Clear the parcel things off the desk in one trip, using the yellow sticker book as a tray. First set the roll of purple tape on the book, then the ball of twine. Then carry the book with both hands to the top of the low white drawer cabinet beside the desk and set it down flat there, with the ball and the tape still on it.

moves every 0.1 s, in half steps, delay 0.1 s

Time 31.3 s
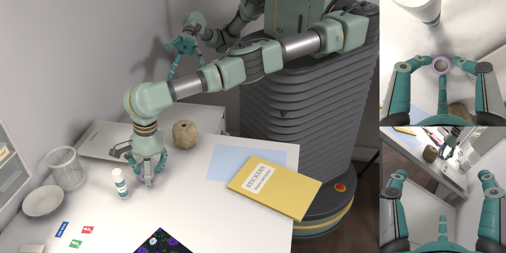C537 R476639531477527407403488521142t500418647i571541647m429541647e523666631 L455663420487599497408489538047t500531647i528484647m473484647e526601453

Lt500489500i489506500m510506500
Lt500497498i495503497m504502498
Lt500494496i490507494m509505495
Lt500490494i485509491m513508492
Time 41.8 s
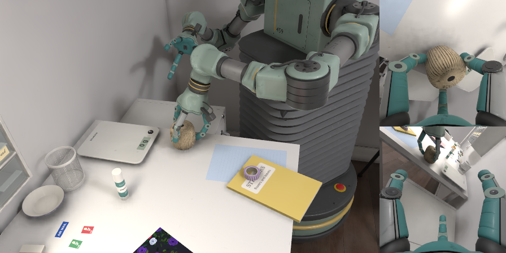C537 R476639531477527407403488521142t500418647i571541647m429541647e523666631 L480656455465593491455474415070t500546647i537478647m464479647e555597415

Lt500491498i484510496m514510496
Lt500489498i484510496
Li485509496
Lm514508496
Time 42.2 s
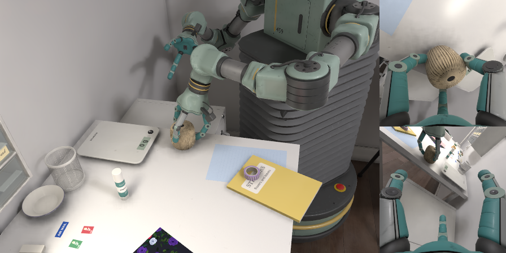C537 R476639531477527407403488521142t500418647i571541647m429541647e523666631 L480657455465593491455474415069t500546646i536479647m465480647e555597415

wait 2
L508478494
L517458485500498500500
L534446468500490500500
L552450455500480500500
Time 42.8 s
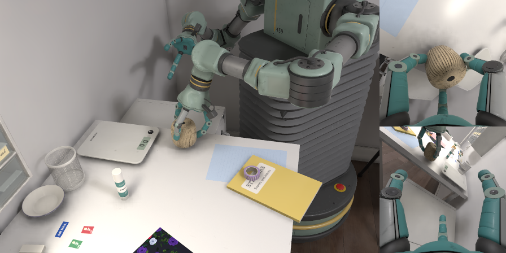C537 R476639531477527407403488521142t500418647i571541647m429541647e523666631 L481652453465593490455474414068t500545646i536479647m465480647e556595414

L567458441500474500500
L575464433500472500500
L580474426500472500500e580482459
L582478425500474500500e586486461
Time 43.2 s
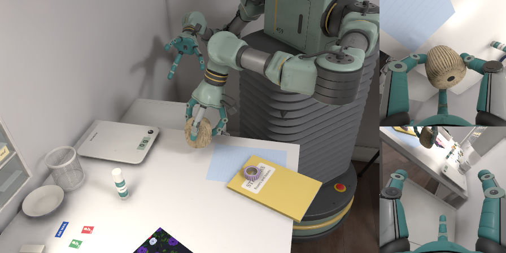C537 R476639531477527407403488521142t500418647i571541647m429541647e523666631 L494645442467593485470474408068t500545646i536479647m465480647e567590408

L584484425500476500500e588488467
L582488425500476500500
L582492425500476500500
L582494425500474500500
